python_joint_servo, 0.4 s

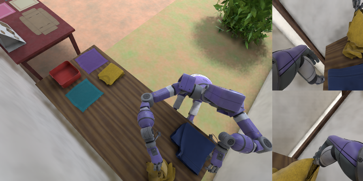R joints 113 51 -53 80 102 -37 -28, 719 -201 222, 55 39 -74, 54 50 67, 0, tips 15 38 125, 22 49 125, 5 51 126, -12 47 122. L joints 131 46 -75 124 49 -89 73, 569 115 166, 31 0 -95, -95 0 -31, 47, tips 15 -16 124, 21 -78 125, 4 -78 125, -12 -78 122. Torso joints 254. Base. Camera 750 -400 1196, -43 -12 -89, -38 92 6
right.servo_j([1.974, 0.893, -0.933, 1.396, 1.784, -0.653, -0.488])
right.gripper.move(0.000)
right.move_thumb(0.015, 0.038, 0.125)
right.move_index(0.022, 0.049, 0.125)
right.move_middle(0.005, 0.051, 0.126)
right.move_ring(-0.012, 0.047, 0.122)
left.servo_j([2.293, 0.811, -1.313, 2.162, 0.862, -1.549, 1.275])
left.gripper.move(0.047)
left.move_thumb(0.015, -0.016, 0.124)
left.move_index(0.021, -0.078, 0.125)
left.move_middle(0.004, -0.078, 0.125)
left.move_ring(-0.012, -0.078, 0.122)
torso.move(0.254)
base.move(0.000, 0.000, 0.000)

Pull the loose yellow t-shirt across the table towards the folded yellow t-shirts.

right.servo_j([1.977, 0.897, -0.940, 1.405, 1.768, -0.644, -0.467])
right.move_thumb(0.020, 0.075, 0.106)
right.move_index(0.018, 0.027, 0.115)
right.move_middle(0.005, 0.040, 0.120)
right.move_ring(-0.012, 0.048, 0.122)
left.move_thumb(0.015, -0.015, 0.124)
